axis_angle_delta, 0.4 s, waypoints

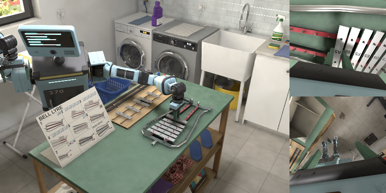R 361 -238 385, 0 0 -100, 0 -100 0, 110. L 518 662 55, 0 0 -100, 60 -80 0, 24. Base. Camera 1956 20 1145, -82 25 -51, 29 96 0

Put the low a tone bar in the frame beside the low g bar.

right position: 0.0 0.0 0.0
left position: -0.1 0.1 -1.0; gripper: 0.0
base: 0.0 0.0 0.0
